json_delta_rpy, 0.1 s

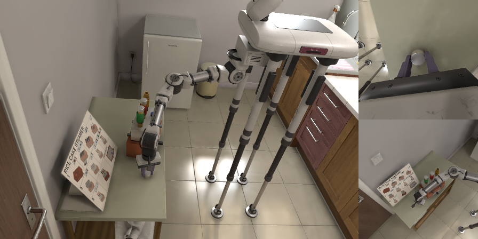R 693 437 19, 0 0 -100, 95 30 0, 34. Base. Camera 715 1347 1113, -12 -77 -62, -99 6 12

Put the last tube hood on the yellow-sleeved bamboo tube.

{"arm": {"position": {"x": 0.0, "y": -0.1, "z": 17.8}, "grip": 0.28}}
